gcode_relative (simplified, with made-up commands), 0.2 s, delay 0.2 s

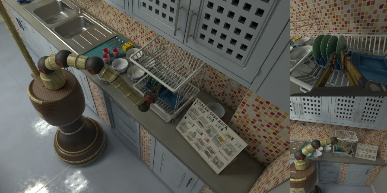R 575 -581 135, 88 34 -34, 34 -94 -7, 15. Base. Camera -260 -1282 1424, 43 44 -79, 71 -70 0

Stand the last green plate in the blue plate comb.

G91 G1 X-15.1 Y-5.8 Z5.6
